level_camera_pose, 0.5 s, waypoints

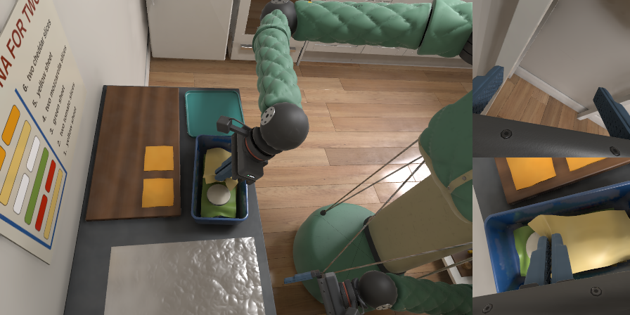R 52 589 339, -47 88 -2, -2 1 100, 4. L 276 824 99, -89 44 -12, -29 -34 90, 110. Camera 1559, 12 83 55, 99 -15 0
R513647335453588498498501600004 L569706275411544488471466590110

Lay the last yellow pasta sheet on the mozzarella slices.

R513658326453588495498505600005
